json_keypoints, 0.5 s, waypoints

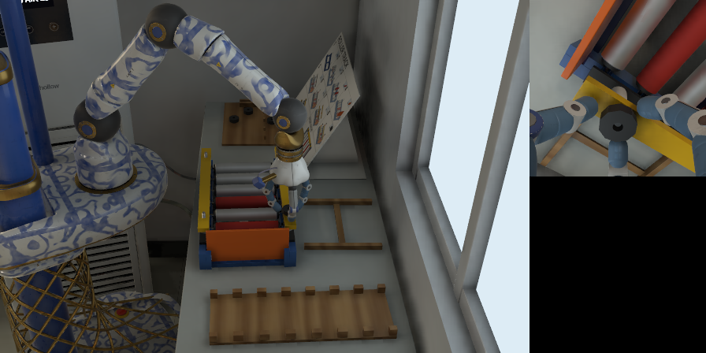R 375 -391 117, 2 -1 -100, 37 93 -1, 39, tips 0 -28 146, 24 14 147, -23 14 147. Base. Camera -302 -1437 1071, 41 71 -57, 87 -50 0
{"arm": {"points": [373.2, -389.6, 236.9, 364.4, -418.4, 117.1, 385.9, -363.8, 116.8], "thumb": [0.0, -27.5, 146.5], "index": [23.5, 13.7, 146.8], "middle": [-23.4, 14.0, 147.0]}, "base": [0.0, 0.0, 0.000]}

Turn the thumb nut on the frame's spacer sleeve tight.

{"arm": {"points": [372.7, -389.3, 237.5, 367.8, -416.9, 117.7, 381.7, -364.1, 117.4], "thumb": [0.0, -25.5, 146.5], "index": [20.5, 11.7, 146.8], "middle": [-20.4, 12.0, 147.0]}, "base": [-0.1, -0.1, 0.000]}
